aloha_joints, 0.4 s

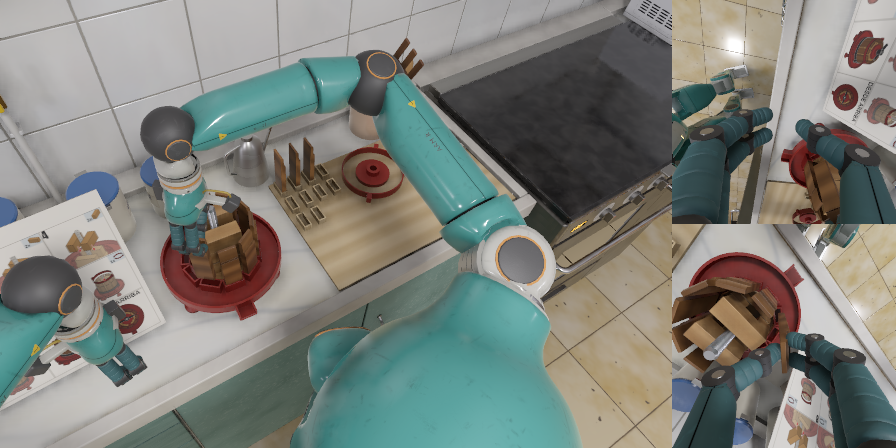R joints 114 44 -82 90 -70 87 128, 463 -35 233, -2 4 -100, -52 85 4, 2, tips 0 -9 145, 12 10 146, -12 10 146. L joints 107 72 -78 118 -72 82 57, 400 166 222, 2 -9 -100, 98 -19 4, 22, tips 0 20 145, 12 -19 147, -12 -19 146. Torso joints 474. Base. Camera 27 196 924, 33 -48 -81, -77 -63 6
[1.859, 1.259, -1.366, 2.055, -1.250, 1.440, 0.999, 0.18, 0.000, 0.020, 0.145, 0.012, -0.019, 0.147, -0.012, -0.019, 0.146, 1.986, 0.769, -1.429, 1.570, -1.219, 1.513, 2.230, 0.01, 0.000, -0.009, 0.145, 0.012, 0.010, 0.146, -0.012, 0.010, 0.146, 0.474, 0.000, 0.000, 0.000]

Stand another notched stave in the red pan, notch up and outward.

[1.858, 1.259, -1.366, 2.055, -1.250, 1.439, 0.999, 0.18, 0.000, 0.020, 0.145, 0.012, -0.019, 0.147, -0.012, -0.019, 0.146, 1.954, 0.769, -1.444, 1.595, -1.250, 1.473, 2.241, 0.00, 0.000, 0.014, 0.131, 0.012, -0.010, 0.137, -0.012, -0.010, 0.137, 0.474, 0.000, 0.000, 0.000]
